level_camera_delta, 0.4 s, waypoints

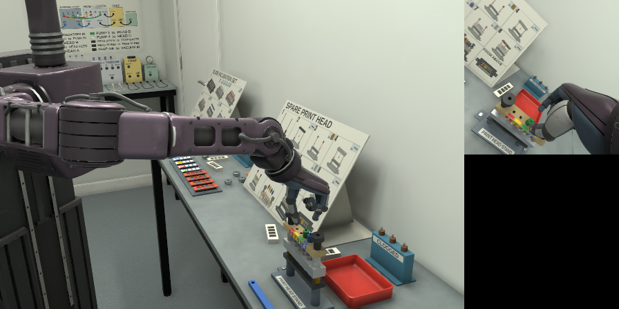R 127 387 753, 1 100 2, 94 -2 33, 14, tips 12 21 105, 12 58 106, 5 36 62, -9 35 55, -18 33 49. Base. Camera 559, -1 33 95, 100 3 0

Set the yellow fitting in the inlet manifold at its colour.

R468468518500520500501t500500500i500500500m500500500r500499501l501500501
